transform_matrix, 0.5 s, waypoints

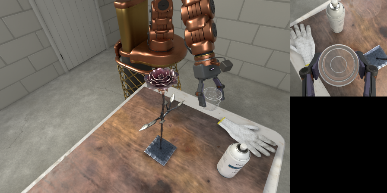R 519 -391 247, 47 -28 -84, -51 -86 0, 63. Camera 588 -819 662, -46 53 -71, 79 61 -6
matrix: 0.722 -0.507 0.471 0.519 -0.422 -0.862 -0.280 -0.391 0.548 0.003 -0.836 0.247; gripper: 0.063

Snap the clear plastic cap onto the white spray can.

matrix: 0.734 -0.431 0.525 0.630 -0.352 -0.902 -0.249 -0.449 0.581 -0.002 -0.814 0.238; gripper: 0.050
